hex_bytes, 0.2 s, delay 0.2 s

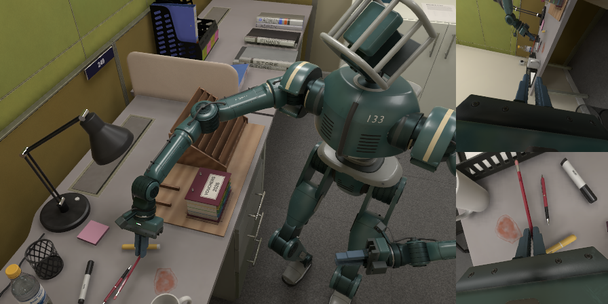R -277 964 631, -15 90 -40, -94 0 35, 6. L 293 918 571, -100 8 -3, 8 100 0, 13. Base. Camera 1047, -1 67 74, 100 2 0

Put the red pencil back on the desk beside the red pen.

78C8058F9800800800F24800800800800800800E11800800800
